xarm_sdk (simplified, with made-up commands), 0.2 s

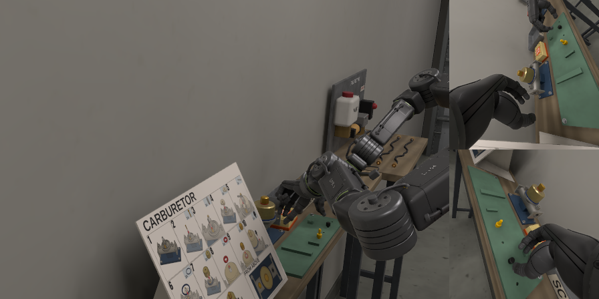R 459 -166 48, 0 0 -100, 82 57 0, 26, tips 12 20 104, 20 58 105, 5 59 106, -8 34 55, -18 33 50. L 497 128 128, 44 13 -89, -52 84 -14, 26, tips 12 -20 104, 20 -59 105, 5 -59 105, -8 -34 55, -18 -33 50. Base. Camera 95 1419 661, 39 -88 -27, -91 -42 5
right.set_servo_cartesian([458.8, -166.4, 47.6, -179.8, -0.2, 124.8])
right.set_gripper_position(272)
right.move_thumb(12.5, 20.2, 104.1)
right.move_index(19.9, 58.4, 105.1)
right.move_middle(5.2, 58.7, 105.7)
right.move_ring(-8.2, 33.6, 55.2)
right.move_little(-18.2, 33.2, 49.6)
left.set_servo_cartesian([496.7, 127.8, 128.5, -171.3, 25.7, -144.3])
left.set_gripper_position(274)
left.move_thumb(12.4, -20.1, 104.2)
left.move_index(19.8, -58.7, 105.0)
left.move_middle(4.9, -58.7, 105.2)
left.move_ring(-8.3, -33.9, 55.4)
left.move_little(-18.1, -32.8, 50.0)
base.move(0.0, 0.0, 0.0)

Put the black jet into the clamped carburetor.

right.set_servo_cartesian([458.6, -166.4, 45.3, -179.8, -0.2, 124.7])
right.set_gripper_position(279)
right.move_thumb(12.6, 19.7, 104.1)
right.move_index(19.9, 58.6, 105.1)
right.move_middle(6.0, 59.3, 105.0)
right.move_ring(-8.3, 33.4, 55.6)
right.move_little(-18.0, 33.2, 49.5)
left.set_servo_cartesian([496.6, 127.8, 128.5, -171.3, 25.7, -144.3])
left.set_gripper_position(272)
left.move_thumb(12.6, -20.0, 104.2)
left.move_index(19.8, -58.3, 105.5)
left.move_middle(4.9, -58.7, 104.7)
left.move_ring(-8.6, -34.0, 55.7)
left.move_little(-17.8, -32.8, 49.4)
base.move(-0.1, 0.0, 0.0)
